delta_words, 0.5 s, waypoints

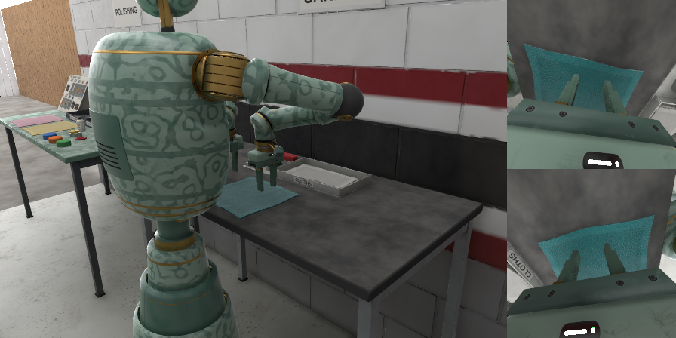R 24 476 1215, 1 100 1, -77 1 -64, 44. L -108 476 1377, 1 100 1, 76 -1 64, 44. Base. Camera 546, -1 33 95, 100 4 0

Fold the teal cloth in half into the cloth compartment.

R left 2 down 55 near 1 tipaway 0 L left 6 down 56 near 5 B500500500
